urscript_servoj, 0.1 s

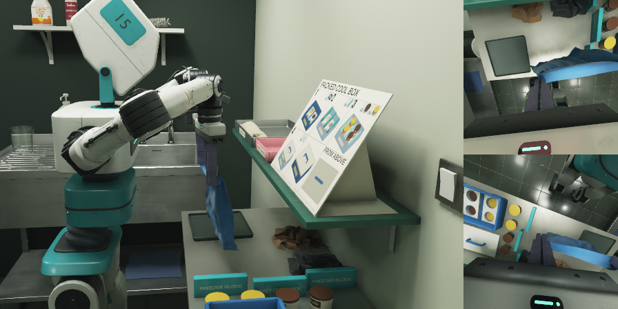R joints 128 49 -102 116 -62 94 51, 372 -199 317, 3 0 -100, -25 97 -1, 2. L joints 119 19 -89 106 -63 93 -87, 352 26 317, 4 0 -100, 9 -100 1, 4. Torso joints 402. Base. Camera 304 -1348 673, 10 97 -24, 99 -10 1
servoj([2.2393, 0.8569, -1.7803, 2.0200, -1.0829, 1.6465, 0.8895]) # right
rq_move(252) # right
servoj([2.0708, 0.3361, -1.5450, 1.8455, -1.1013, 1.6186, -1.5233]) # left
rq_move(247) # left
set_torso([0.402])
set_base([0.000, 0.000, 0.0000])

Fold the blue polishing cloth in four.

servoj([2.2394, 0.8573, -1.7802, 2.0203, -1.0827, 1.6463, 0.8908]) # right
rq_move(255) # right
rq_move(243) # left
set_base([0.000, 0.000, 0.0001])
